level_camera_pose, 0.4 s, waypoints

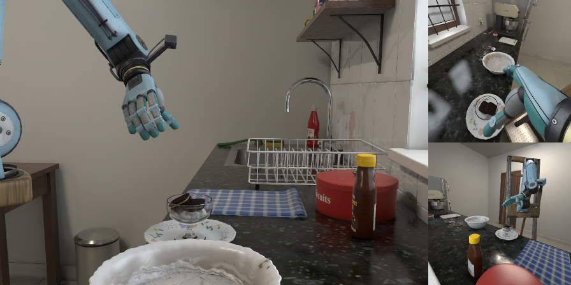R -89 84 807, 51 85 -10, -10 -5 -99, 96, tips 15 -29 113, 21 122 114, 4 123 115, -13 123 111, -29 119 90. Camera 316, 0 13 99, 100 0 0
R478521452551585490490495401096t500500500i500500500m500500500r500500500l500500500

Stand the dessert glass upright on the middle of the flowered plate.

done
